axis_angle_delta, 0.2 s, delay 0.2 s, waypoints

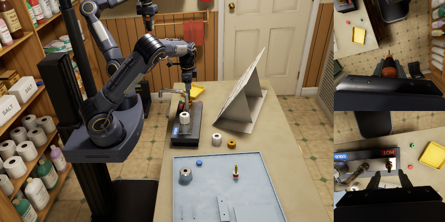R 413 144 157, 0 0 -100, 6 100 0, 51. L 189 490 381, 0 -1 -100, -94 34 -1, 29. Base. Camera 488 -1055 867, -13 81 -57, 99 10 -10

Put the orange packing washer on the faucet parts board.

right position: 0.0 0.0 -4.3; rotation: -0.10 -0.46 0.88 0.5; gripper: 3.4
left position: 0.0 0.0 0.0; rotation: 0.57 0.48 0.66 0.6; gripper: 0.0
base: 0.0 0.1 0.0
